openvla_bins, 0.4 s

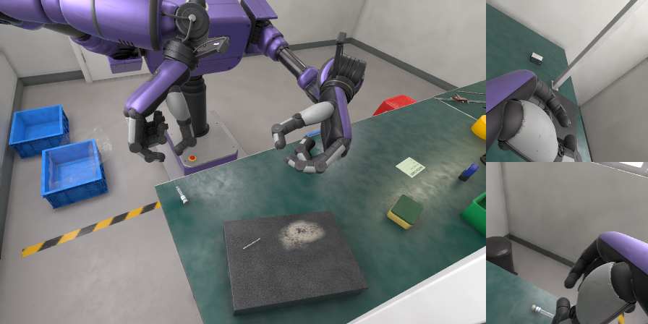R -195 -14 643, 13 89 44, -82 35 -45, 10, tips 29 56 196, 30 108 198, 11 76 130, -18 71 116, -37 68 105. L 93 -19 579, -89 44 -8, -44 -80 40, 6, tips 30 -59 196, 31 -105 198, 11 -76 129, -17 -71 115, -37 -69 104. Camera 590, 9 -70 -71

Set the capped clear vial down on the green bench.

done
